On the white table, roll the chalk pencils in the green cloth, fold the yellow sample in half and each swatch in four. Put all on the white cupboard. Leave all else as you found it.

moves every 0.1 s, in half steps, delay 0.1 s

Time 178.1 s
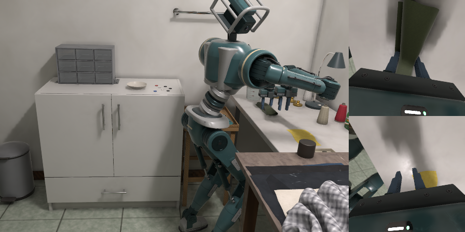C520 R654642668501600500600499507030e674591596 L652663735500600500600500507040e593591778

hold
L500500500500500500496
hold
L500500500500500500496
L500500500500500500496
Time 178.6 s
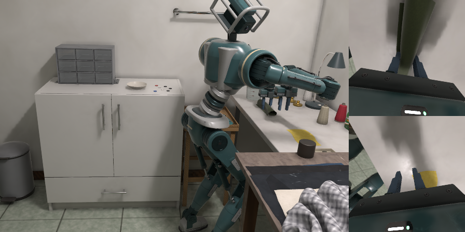C520 R654642668501600500600499507030e674591596 L652663735500600500600500507032e593591778

hold
L500500500500500500496
hold
L500500500500500500496
hold
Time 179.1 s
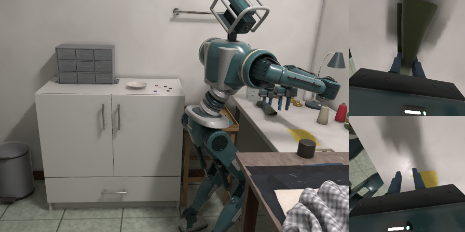C520 R654642668501600500600499507030e674591596 L652663735500600500600500507025e593591778

L500500500500500500496
hold
L500500500500500500496
hold
hold
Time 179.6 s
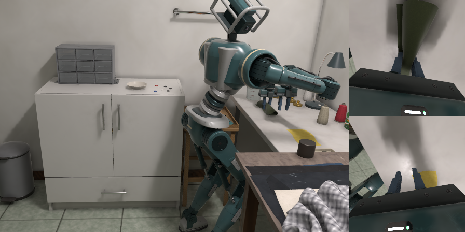C520 R654642668501600500600499507030e674591596 L652663735500600500600500507023e593591778

hold
hold
hold
hold
hold
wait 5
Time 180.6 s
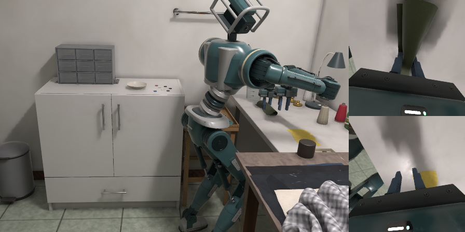C520 R654642668501600500600499507030e674591596 L652663735500600500600500507023e593591778

hold
hold
L500502500500500500505
hold
hold
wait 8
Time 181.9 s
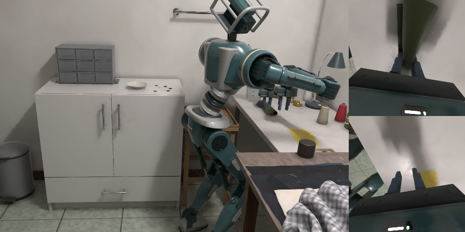C520 R654642668501600500600499507030e674591596 L652663735500600500600500507023e593591778

hold
hold
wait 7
L502494502500500498500
L504486502499500494500
L504480502501500492500
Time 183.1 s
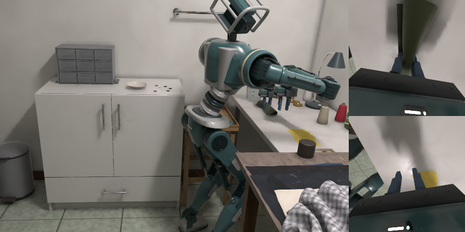C520 R654642668501600500600499507030e674591596 L652662735501600500600499507022e593590778

L506476503501500492496
L508476503499500492500
L508482503499500492496
L513490505501500488500
L521496508502500482496
